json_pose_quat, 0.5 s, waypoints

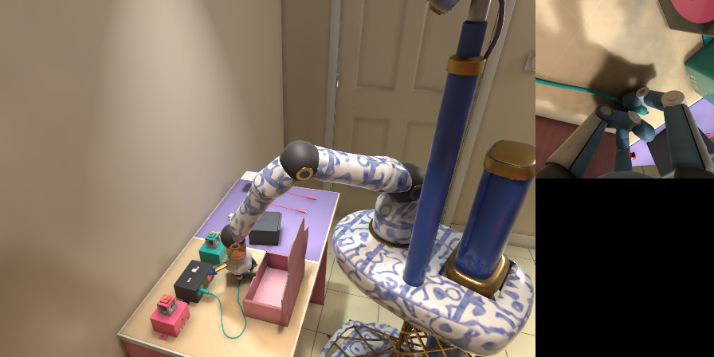R 434 312 0, 21 -23 -95, 63 -71 31, 14, tips 0 29 102, 8 1 131, -8 0 130. Base. Camera -244 846 892, 61 -61 -51, -73 -69 -4
{"arm": {"position": [0.434, 0.312, 0.000], "rotation": [0.144, 0.924, 0.349, 0.059], "gripper": 0.014, "thumb": [0.000, 0.029, 0.102], "index": [0.008, 0.001, 0.131], "middle": [-0.008, 0.000, 0.130]}, "base": [0.000, 0.000, 0.000]}

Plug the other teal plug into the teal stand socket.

{"arm": {"position": [0.434, 0.312, 0.012], "rotation": [0.143, 0.919, 0.361, 0.060], "gripper": 0.000, "index": [-0.004, -0.001, 0.124], "middle": [0.004, -0.001, 0.122]}}
